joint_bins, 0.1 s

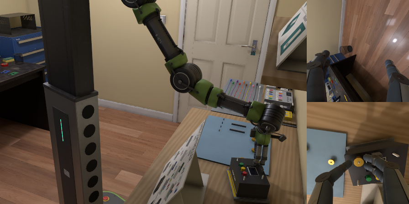R joints 78 30 52 38 -97 70, 254 -729 954, 0 0 -100, -85 -53 0, 27, tips 0 -22 145, 12 21 147, -12 22 146. L joints 81 -1 88 0 -83 -46, 217 647 917, 54 41 -74, -62 -40 -67, 126, tips 0 75 145, 12 -74 147, -12 -74 147. Torso joints 822. Base. Camera -751 -1027 1620, 69 59 -41, 66 -75 3

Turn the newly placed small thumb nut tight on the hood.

128 129 125 127 128 124 35 128 128 128 128 127 128 128 128 128 128 128 128 128 128 128 255 128 128 128 128 128 128 128 128 128 128 128 128 128
